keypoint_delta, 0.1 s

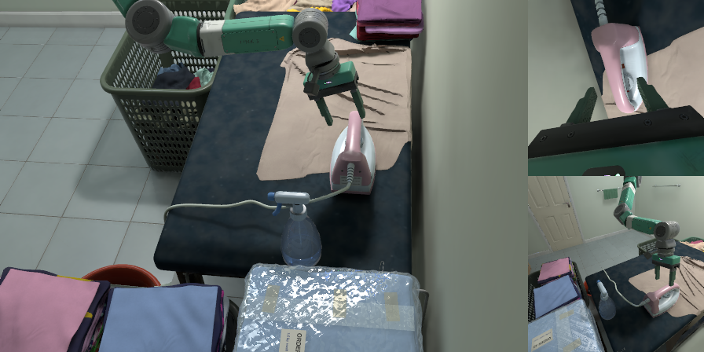R 99 915 1030, 31 93 -19, -93 34 16, 68. Camera 1081, -7 73 68, 100 10 0

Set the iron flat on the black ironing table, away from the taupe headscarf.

R514537493
